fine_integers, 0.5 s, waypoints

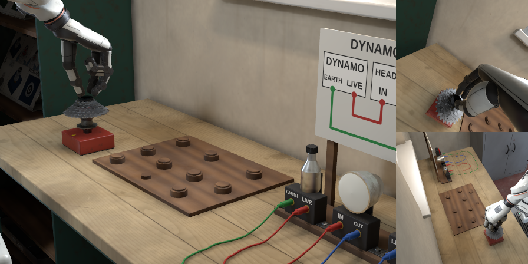R 472 300 159, -1 1 -100, 98 20 -1, 12, tips 22 50 177, 34 83 178, 9 83 178, -14 57 94, -31 55 85. Camera 16 -1311 581, 41 86 -31, 90 -44 -1
47229,29987,15917,-19748,-24291,25,1172,2162,5011,17694,3371,8313,17826,890,8313,17835,-1432,5711,9413,-3063,5546,8494

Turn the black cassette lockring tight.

46992,29804,14438,-21164,-23066,119,1193,2191,4967,17684,3375,8397,17840,893,8352,17757,-1439,5715,9421,-3032,5548,8497
